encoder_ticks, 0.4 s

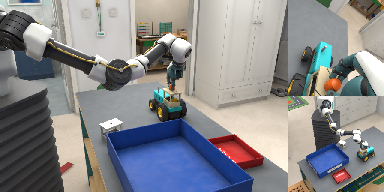R joints 41 45 66 62 -84 -44, 540 -520 176, 0 0 -100, 87 49 0, 19, tips 15 31 124, 24 65 125, 6 65 125, -10 42 56, -22 42 51. Torso joints 341. Base. Camera -520 -858 561, 85 39 -37, 41 -91 -2
2517,2560,2796,2752,1094,1547,19,15,31,124,24,65,125,6,65,125,-10,42,56,-22,42,51,341,0,0,2048

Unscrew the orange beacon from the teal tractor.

2688,2517,2555,2725,981,1243,4,17,50,117,23,55,122,5,56,122,-11,42,56,-21,41,52,340,0,0,2048
